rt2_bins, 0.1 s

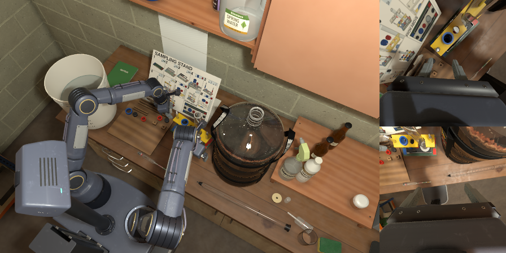R 392 -215 362, 18 -1 -98, -5 -100 0, 109. L 582 34 198, 13 -21 -97, -85 -52 0, 49. Base. Camera 8 -456 1448, 39 25 -89, 51 -86 -2

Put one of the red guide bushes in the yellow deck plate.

0 128 128 128 128 128 128 2 123 145 118 126 126 137 146 128 128 128
